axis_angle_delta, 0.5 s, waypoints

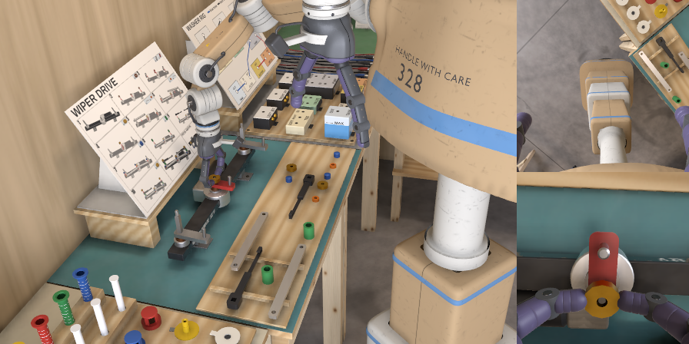R 259 -564 74, 0 0 -100, 78 62 0, 22, tips 0 -21 129, 0 19 130. L 347 21 526, 0 0 -100, 0 -100 0, 126, tips 0 75 146, 0 -74 147. Base. Camera 802 607 915, -42 -73 -54, -84 54 -7

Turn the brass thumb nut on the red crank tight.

right position: 0.0 0.0 0.0; rotation: 0.00 0.00 -1.00 58.2; gripper: 0.8; thumb: 0.0 0.5 -0.2; index: 0.0 -0.8 -0.3
left position: 0.0 0.0 0.0; rotation: -0.71 -0.70 0.08 0.1
base: 0.0 0.0 0.0
